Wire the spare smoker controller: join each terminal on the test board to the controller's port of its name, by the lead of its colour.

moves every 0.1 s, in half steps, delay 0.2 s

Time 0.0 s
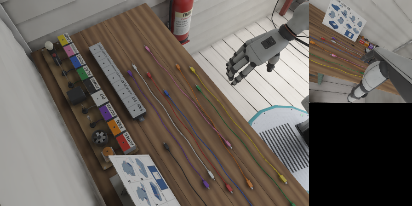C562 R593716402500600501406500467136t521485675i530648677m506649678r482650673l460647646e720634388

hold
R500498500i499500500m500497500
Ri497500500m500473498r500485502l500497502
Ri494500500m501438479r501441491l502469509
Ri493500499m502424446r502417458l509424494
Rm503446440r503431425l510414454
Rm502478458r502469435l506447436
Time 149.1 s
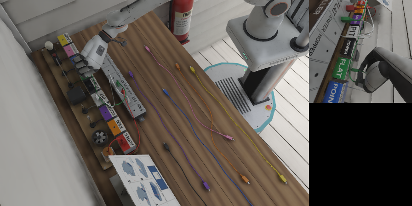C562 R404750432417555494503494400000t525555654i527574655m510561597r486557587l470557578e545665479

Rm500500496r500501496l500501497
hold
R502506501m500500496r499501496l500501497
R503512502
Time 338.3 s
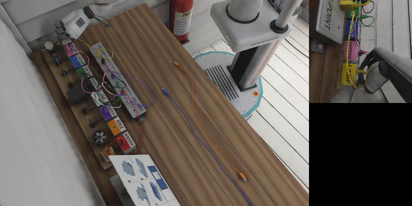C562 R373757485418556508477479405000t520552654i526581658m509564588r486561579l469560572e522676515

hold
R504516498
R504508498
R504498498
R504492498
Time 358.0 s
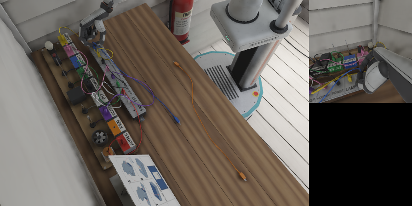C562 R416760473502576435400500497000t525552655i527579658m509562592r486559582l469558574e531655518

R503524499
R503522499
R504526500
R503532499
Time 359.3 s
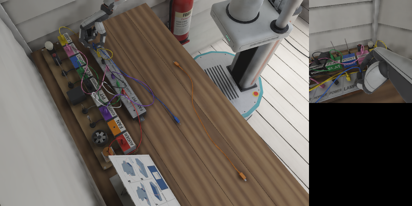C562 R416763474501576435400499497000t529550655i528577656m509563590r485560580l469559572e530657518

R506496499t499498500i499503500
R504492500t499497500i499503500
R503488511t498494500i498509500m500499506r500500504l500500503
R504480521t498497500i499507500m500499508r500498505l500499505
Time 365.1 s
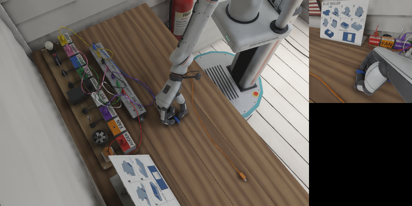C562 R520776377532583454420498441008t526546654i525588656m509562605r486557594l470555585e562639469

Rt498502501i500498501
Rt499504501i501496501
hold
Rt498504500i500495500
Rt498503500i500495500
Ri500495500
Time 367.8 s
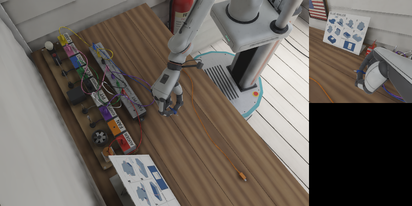C562 R512751379522589461426489433000t525551654i526579657m509563592r486560582l469559574e572626481

R421444522508484529500t502517492l500500499
R413460527509484527500t504515493i492487492
R408474528508484529500t506517491i492485490
R408486528508484529500t507520490i494482488
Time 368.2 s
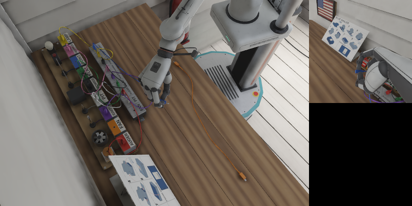C562 R493737384504595470441478422000t523552654i537577656m509564589r486561579l468559572e571624486

R408492528508484529500t507522488i500478485
R407494530508484529500t506525486
R406496531507486530500
R406496531507486530500
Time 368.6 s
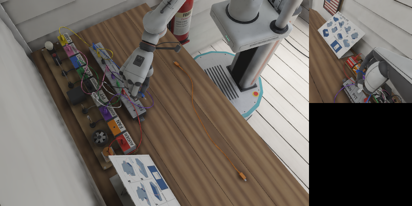C562 R471735391487596477457473414000t526551654i526579657m509564589r486561579l468559572e563629486

R410496536508484529500
R413496543507484528500
R413496550507484530500
R417498555507486530500
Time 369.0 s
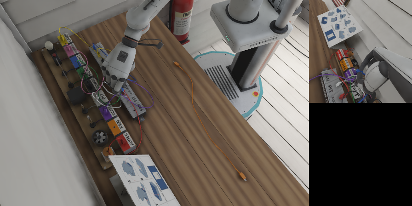C562 R449735399469593481474472408000t526551654i526579657m509564589r486561579l468559572e554635487

R422496562507486530500
R427498570508484529500
R430498572508484529500
R432498573508484529500
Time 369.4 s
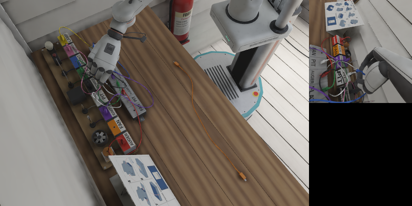C562 R433734410453586482490474404000t526551654i526579657m509564589r486561579l468559572e546640491

R431498578507484530500
R434500577508484529500
R433502579508486529500
R434506577508484529500t502526486i505475484
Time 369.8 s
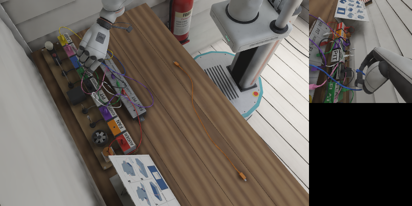C562 R414734429436574480510481402000t526551654i526579657m509564589r486561579l468559572e539646498

R436516573508484529500
R443528566508486529500
R458544549507490523500
R473554533504492517500t505526486i505474482
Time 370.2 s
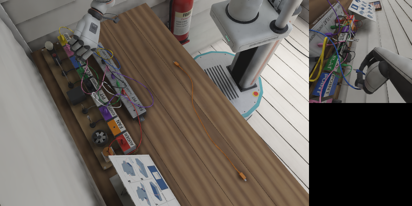C562 R401736443425562476523490403000t524552654i527579657m509564589r486561579l468559572e531656505

R487552518
R495540509500500504500
R501522503501500503500t505524488i505476484
R502512501t504520490i504479487m500500499r499501499
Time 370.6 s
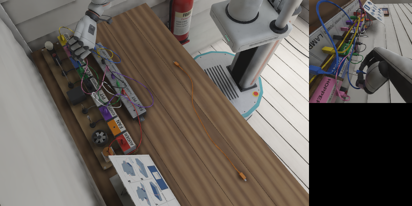C562 R395747449420554473529496404000t522552654i526579658m509564589r486561579l468559572e527665507

R502502501t504516493i503483490m500501497r499501498l500501498
Rt503512495i502486492m500501498l500501499
Ri503486492r500500499l501500500
Rm500499501r500500501
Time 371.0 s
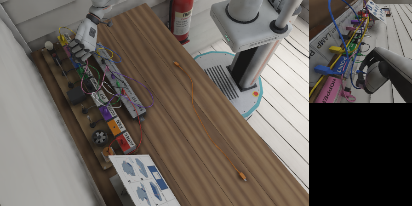C562 R395749449420554473529496404000t522552654i526579658m509565587r485562578l468560571e526666507

hold
hold
R503498499
R504500498
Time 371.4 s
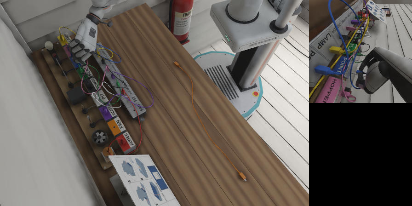C562 R395749450420554474529496404000t522552654i526579658m509564588r486562579l468560571e526666507

hold
R503498499
hold
hold
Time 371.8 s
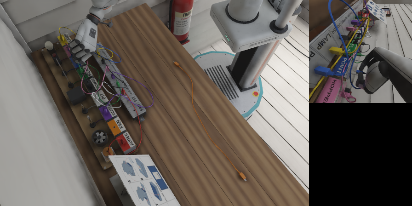C562 R395750449420554474529496404000t522552654i526579658m509564588r486562579l468560571e526666507

R502506501
R503516502497500501500
R503520502494500501500
R502518501
R502512501
R502512501t504515493i503483490m500500501l501500501
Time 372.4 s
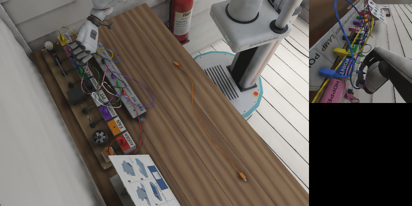C562 R395753449420553472529494405000t522552654i526579658m509564588r486562579l469560571e525668507

Rt505518492i504481489
Rt505520490i504479487
Rt505523488i505477485
Rt506525487i506474483
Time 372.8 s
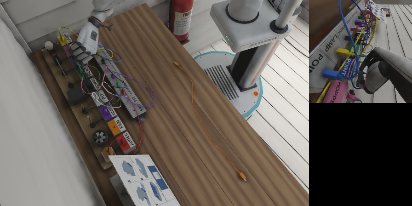C562 R395754449420553472529494405000t522552654i526579658m509564589r486562579l469560572e525669507

Rt506526486i505473482
hold
hold
R502504504
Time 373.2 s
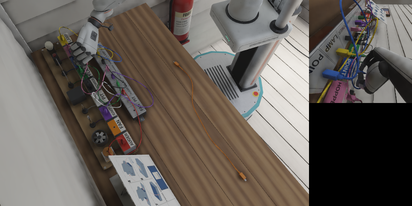C562 R395754449420553472529494405000t522553654i526579658m509564589r486562579l469560572e525669507

R502506504
R502508504
hold
hold
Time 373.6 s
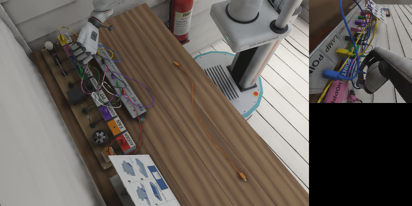C562 R395755449420553472529494405000t522553654i526579658m509564589r486562579l469560572e525670507

R501504503
R501506503499500502500
R502510504496500500500
R501514506492500498500
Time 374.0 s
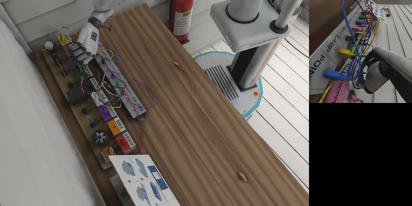C562 R395755449420553472529494405000t522553654i526579658m509564589r486562579l469560572e525670507

R501514506
hold
hold
hold
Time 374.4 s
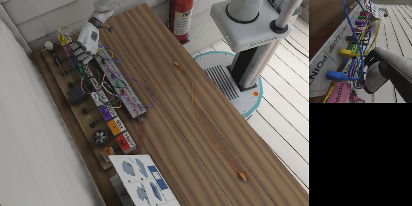C562 R395756449420552470529490405000t521553654i526580658m509564589r486562579l469560572e524671508

R502508501i505473482r500499500
R502506501t506518491i504481487m500499504r500499502l501499502
R502502501t504504497i501496494m500497510r500497508l501497507
R502498501t504494500i500506498m499498514r500498509l502496508
R498490499503500499500t503493501i499508499m499499507r500498506l501498509
R496478500506500499500t502492502i499508501m500500503r500500503
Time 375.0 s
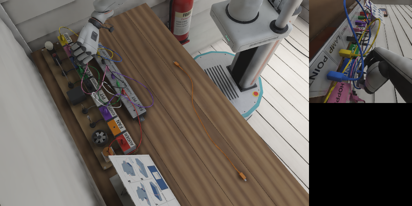C562 R395756449420553470529490405000t522553653i526581656m509561596r486559585l469557577e524671508

R494470499507500497500t500496501m500500503r500500503l500500503
R494472499507500497500t500499500r500500503l500500502
R498484499t500501500m500500503r500500503
Rm500501502r500499502
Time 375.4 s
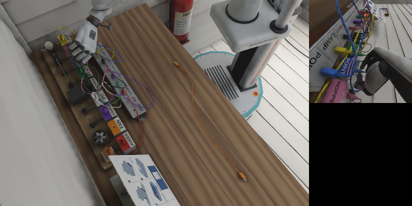C562 R394751449422556472529494405009t525545655i525589657m509561604r486559591l469556584e525670507

Ri500498500
Rr500499501
R502498501t500502500i500497500
Rt500504500i501495500
Ri501495500
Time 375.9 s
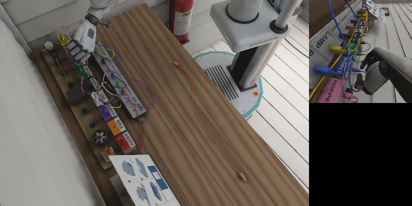C562 R394751449422556473529494405008t525546655i525588657m509562605r486558593l469556585e525669507

Rt500503500i501495500
Rt500503500i500495500
Ri500495500
Rt500503500i500495500
